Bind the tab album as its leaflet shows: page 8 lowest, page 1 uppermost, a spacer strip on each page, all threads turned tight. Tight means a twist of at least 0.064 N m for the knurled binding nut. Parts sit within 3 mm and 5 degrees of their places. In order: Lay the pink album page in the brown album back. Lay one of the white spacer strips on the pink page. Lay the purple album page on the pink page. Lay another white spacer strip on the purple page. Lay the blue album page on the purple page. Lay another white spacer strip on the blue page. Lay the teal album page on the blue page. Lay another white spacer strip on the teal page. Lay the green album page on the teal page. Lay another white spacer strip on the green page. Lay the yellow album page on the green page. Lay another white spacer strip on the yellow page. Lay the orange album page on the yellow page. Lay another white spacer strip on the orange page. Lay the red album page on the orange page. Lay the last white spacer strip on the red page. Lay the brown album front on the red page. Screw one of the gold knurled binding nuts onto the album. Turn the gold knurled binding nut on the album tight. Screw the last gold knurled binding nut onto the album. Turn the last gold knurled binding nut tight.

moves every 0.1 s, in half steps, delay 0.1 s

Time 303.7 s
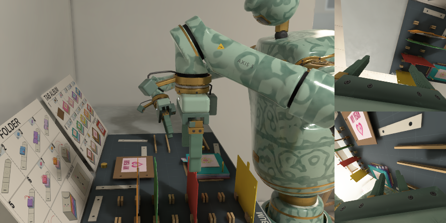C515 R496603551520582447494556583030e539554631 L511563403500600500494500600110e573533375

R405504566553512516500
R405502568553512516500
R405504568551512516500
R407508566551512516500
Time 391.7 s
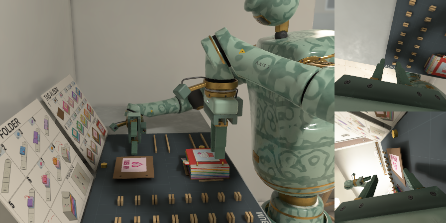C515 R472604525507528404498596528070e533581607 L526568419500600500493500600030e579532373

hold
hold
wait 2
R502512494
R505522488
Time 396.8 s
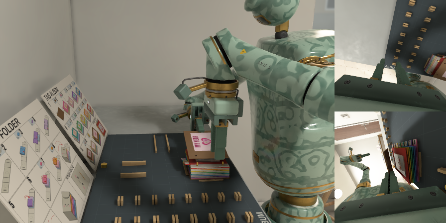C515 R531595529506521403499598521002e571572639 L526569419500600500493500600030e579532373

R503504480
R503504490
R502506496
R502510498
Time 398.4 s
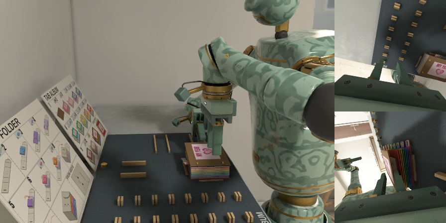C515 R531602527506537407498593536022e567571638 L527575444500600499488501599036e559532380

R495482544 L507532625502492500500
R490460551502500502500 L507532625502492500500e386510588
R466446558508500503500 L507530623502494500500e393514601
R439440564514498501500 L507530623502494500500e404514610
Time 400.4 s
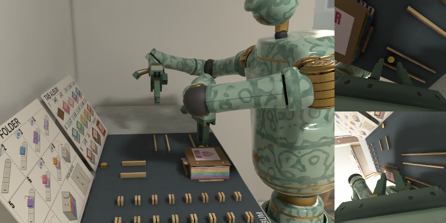C515 R491574567505564424495577564022e552553639 L533612551500600500467500595036e523553479

hold
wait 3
R500498498
hold
hold
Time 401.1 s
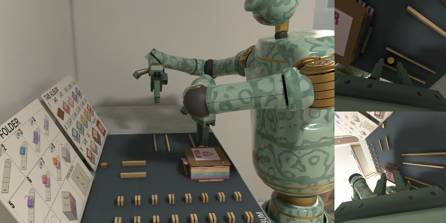C515 R490573567505564423495577564022e551553639 L533612551500600500467500595036e522553479

hold
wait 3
L500518500
L500532502
L500526500500498500500
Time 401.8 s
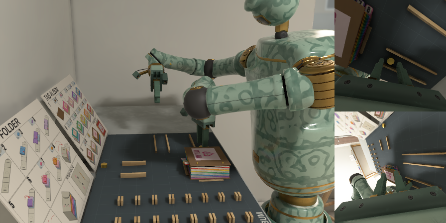C515 R490573566505564424495577564022e551553639 L533617551500600500467500595036e523555479

hold
L500500500500500500500
hold
hold
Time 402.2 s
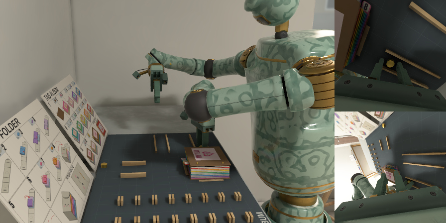C515 R490573567505564424495577564022e551553639 L533617551500600500467500594036e523556479

L500500498500500500476
hold
hold
L502498500
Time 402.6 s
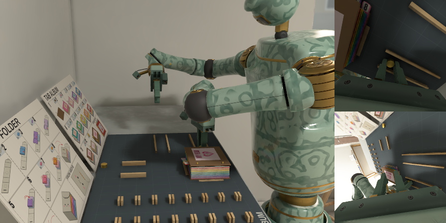C515 R490573566505564424495577564022e551553639 L533617551500600500467500594020e523556479

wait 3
L500466500
L498434494500498500500
L494416468500496500500
L488420437498494500500e470444442
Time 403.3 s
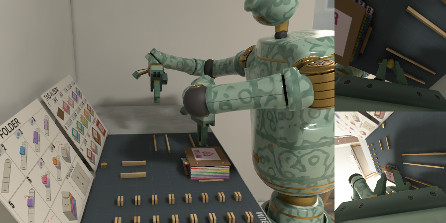C515 R491573567505564423495577564022e551553639 L532606548500600500466500594020e520548477

L481446404498492500500e470464412
L476478384498490500500e476484388
L475496376498490500500e485494377
L475500374498490500500e495496375
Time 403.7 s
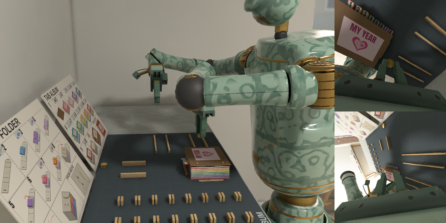C515 R490573566505564423495577564022e551553639 L528599530500600501460499592020e515543455

L475502374498492500500e505498372
L473502372498492500500e517500371
L475502374498490500500e529502374
L476504382498490500500e538502382
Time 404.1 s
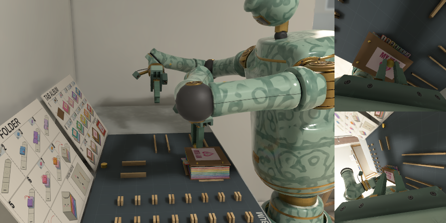C515 R490573566505564423495577564022e551553639 L522599500499600501454499589020e518543427

L484510417498492500500e534508420
L491516453498494498500e521512457
L497514482
L498506494
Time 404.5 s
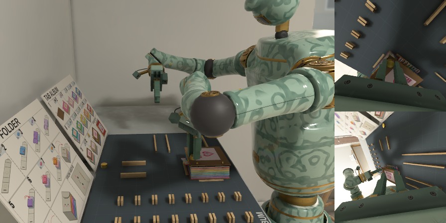C515 R491573566505564423495577564022e551553639 L519601488500600500450500587020e523545416

hold
hold
R502498500
hold
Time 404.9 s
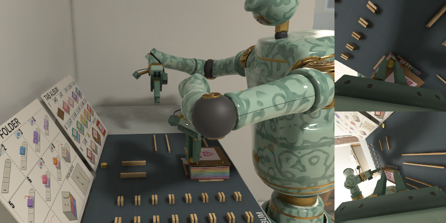C515 R491573566505564424495577564022e551553639 L519602488501600500450500587020e523545416

hold
L510502505
L517504509
L519504509
L516504507
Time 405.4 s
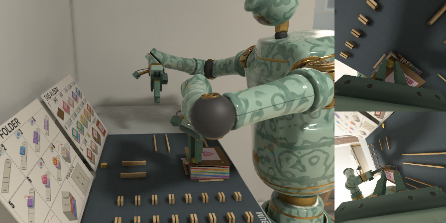C515 R491573567505564424495577564022e552553639 L522603490500600500450500587020e523545417

L510506505
L504506502
L500504500
L500504498
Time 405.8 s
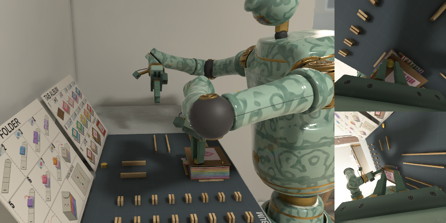C515 R491573566505564424495577564022e552553639 L523604490500600500450500587020e523546418

L502506498
hold
L500506500
L500500500
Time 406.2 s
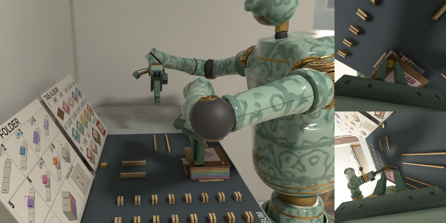C515 R491573566505564424495577564022e551553639 L523605490501600500450501587020e523547418

hold
hold
L500502500500550502500
L500504500502600502500e508534499
L500504500502620502500
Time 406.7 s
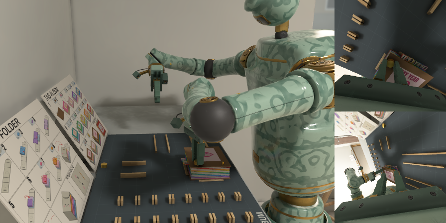C515 R491573566505564424495577564022e552553639 L523605490500600500483500598020e523549418

L500504500502622502500e510540501
L500504500500624502500
L500504502500622500500e510540505
L500504502500622500500
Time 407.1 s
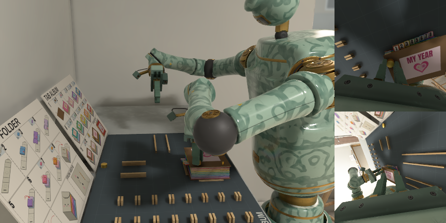C515 R491573566505564424495577564022e552553639 L523605490500600500573500568020e525556418

L500504502502622502500e512542505
L500504502502622502500
L502504502502624502500e513544509
L502504502500622502500
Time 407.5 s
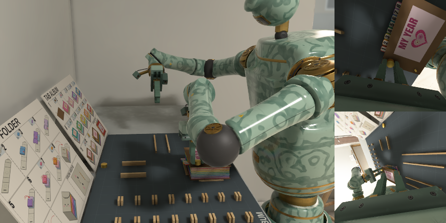C515 R491573566505564424495577564022e551553639 L523605490500600500600500498020e527564419

L502504502500624502500e515544511
L502504502500624500500
L502504500502624500500
L502504500502624500500e508516503
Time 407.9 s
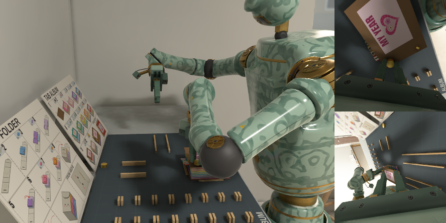C515 R491573567505564424495577564022e551553639 L523605490500600500561500421020e530571421

L504504500500624502500e502502500
L504504500500622502500e500498500
L504502498500624500500
L504504498500624500500e504506500
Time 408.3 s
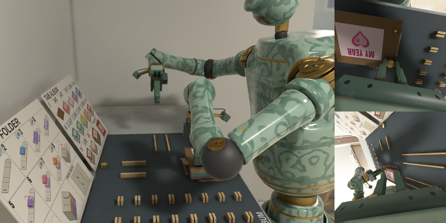C515 R491573567505564423495577564022e552553639 L523605490500600500476500403020e530571421

L502504498500624500500e500498498
L502502498500624500500e498496498
L502502498500624500500e502504500
L502502498500622502500e504506500
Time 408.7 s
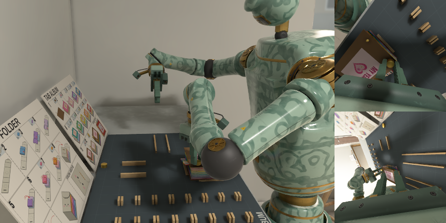C515 R491573567505564423495577564022e552553639 L523605490500600500410500457020e530571421

L500502498500616502500e502502500
L500502498500574500500
L500502498500528500500
hold
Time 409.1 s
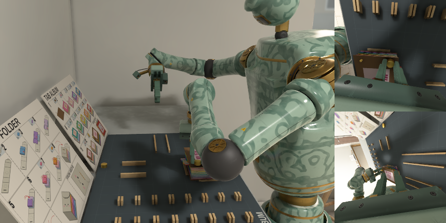C515 R491573567505564423495577564022e552553639 L523605490500600500401500511020e530571421

hold
L500500500
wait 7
L500500500500492500510
L500500500500454500509
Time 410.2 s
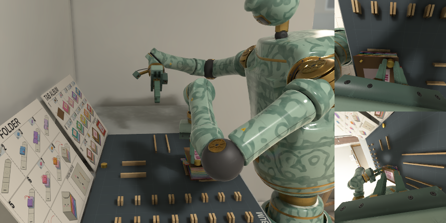C515 R491573566505564424495577564022e552553639 L523605490500600500401500510020e530571421

L500500498498412500500
L502500498498388500500e489468491
L502500500500384500500
L502500500502384498500
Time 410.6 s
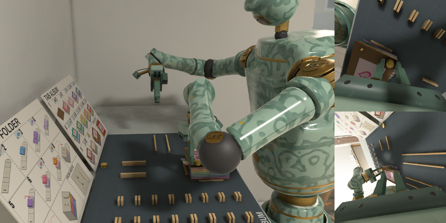C515 R491573567505564424495577564022e552553639 L523605490500600499414500449029e527565419

L500498500500384498500
L500498500500382498500e488468495
L502498500500384500500
L502500500500384498500
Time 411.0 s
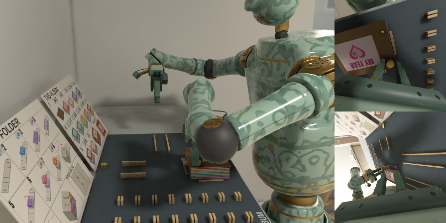C515 R491573566505564424495577564022e551553639 L523605490500600500482500402029e525557418

L502498500500384498500e494470498
L502498500500382498500
L502500500498384498500
L500500500498384498500e492470501
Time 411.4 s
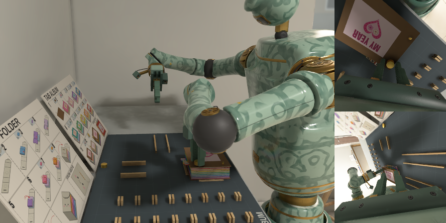C515 R491573566505564424495577564022e552553639 L523605490500600500570500429029e524550417

L500498500500384500500
L502498500500384500500
L502498500500384498500e496472502
L502500500500384498500
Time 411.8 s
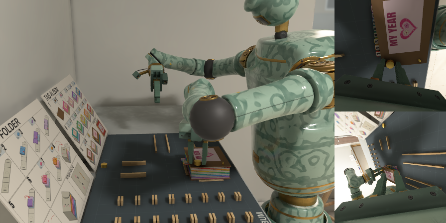C515 R491573566505564424495577564022e551553639 L523605490500600500600500506029e522544418

L502500500500382498500
L502498500500382498500
L500498500498384498500e496474506
L500500500498384498500
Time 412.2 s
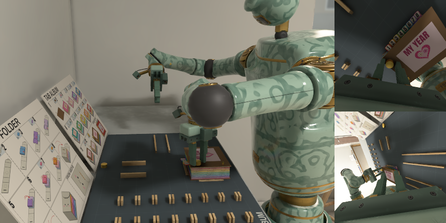C515 R491573566505564424495577564022e552553639 L523605490500600500569500573029e521538418

L502500500500384500500
L502498500500382500500
L502498500500390498500e500476506
L500500500500430498500
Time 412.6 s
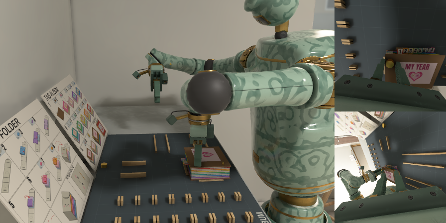C515 R491573566505564424495577564022e552553639 L523605490500600500491500600029e521532420

L502500500500474500500
hold
hold
L500498500500550500487
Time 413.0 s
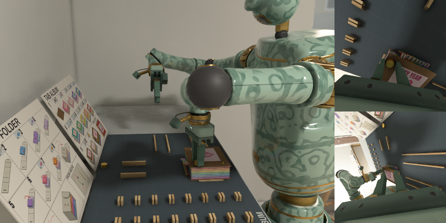C515 R491573566505564423495577564022e552553639 L523605490500600500470500595029e521531420

L500498500500598500500
L500500500502618500500
L500500500502620502500e503536490
L500500500502622502500
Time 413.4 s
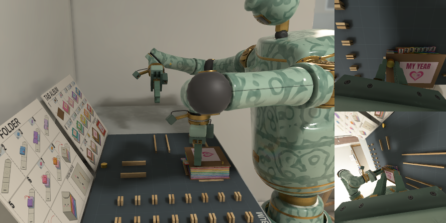C515 R491573566505564424495577564022e552553639 L523605490500600500536500593020e521537419

L502500500500620502500
L502500502500622502500
L502500502500622500500e504534496
L502500502502620500500
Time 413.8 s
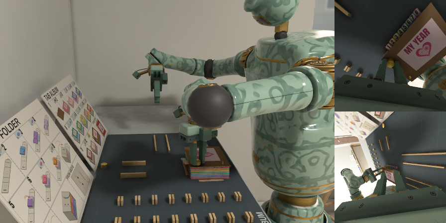C515 R491573566505564424495577564022e551553639 L523605490500600500595500531020e522543418

L502500502502620500500
L502500502502622502500e508538499
L502500502502622502500
L502500502502622500500
